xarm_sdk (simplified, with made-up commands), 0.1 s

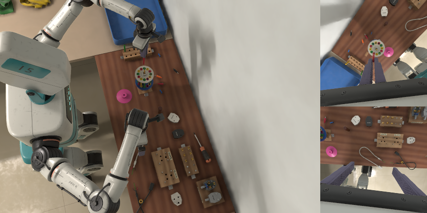R 409 -200 311, 0 0 -100, 0 -100 0, 128. L 499 193 330, 0 0 -100, -60 -80 0, 7. Base. Camera 366 -513 1514, 12 34 -93, 98 -19 6
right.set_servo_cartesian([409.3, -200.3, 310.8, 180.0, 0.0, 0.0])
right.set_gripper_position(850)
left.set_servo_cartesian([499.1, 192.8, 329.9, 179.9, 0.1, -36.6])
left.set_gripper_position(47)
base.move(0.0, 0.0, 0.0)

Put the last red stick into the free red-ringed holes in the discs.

right.set_servo_cartesian([409.6, -200.0, 310.8, 180.0, 0.0, 0.0])
left.set_servo_cartesian([507.6, 152.8, 315.0, 179.9, -0.2, -36.6])
left.set_gripper_position(0)
base.move(0.0, 0.1, 0.0)
